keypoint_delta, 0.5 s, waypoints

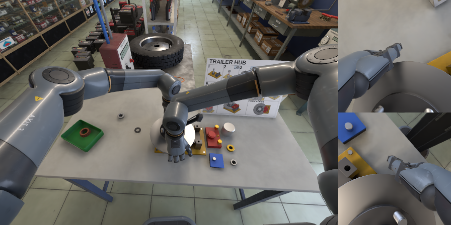R 32 557 305, -6 80 59, 8 59 -80, 0, tips 67 95 79, 27 81 105, 6 85 111, -16 79 106. L 23 559 413, 5 82 -57, 7 -57 -82, 0, tips 67 -95 79, 27 -81 104, 6 -84 111, -16 -79 105. Head -2 49. Camera 1481, 0 75 66, 100 0 0

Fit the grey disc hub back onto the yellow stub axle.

R499508498500503498499502498t500500500i500495498m500500500r501493497 L501507497498504505498504505i499505498m500500500r501506497
